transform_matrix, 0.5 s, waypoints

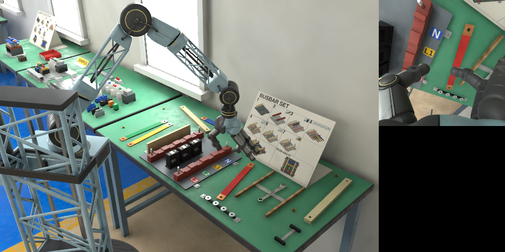R 312 -605 116, 1 2 -100, -22 -97 -2, 46, tips 0 -40 165, 30 125 157, 0 29 160, -30 125 157. Base. Camera -1123 -823 1066, 84 23 -49, 24 -97 -4
matrix: 0.975 -0.223 0.006 0.312 -0.224 -0.975 0.015 -0.605 0.002 -0.016 -1.000 0.116; gripper: 0.046; thumb: 0.000 -0.040 0.165; index: 0.030 0.125 0.157; middle: 0.000 0.029 0.160; ring: -0.030 0.125 0.157
base: 0.000 0.000 0.000

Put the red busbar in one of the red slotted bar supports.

matrix: 0.934 -0.357 0.002 0.249 -0.357 -0.934 0.010 -0.656 -0.002 -0.010 -1.000 0.061; gripper: 0.039; thumb: 0.000 -0.038 0.160; index: 0.030 0.125 0.156; middle: 0.000 0.027 0.160; ring: -0.030 0.125 0.156
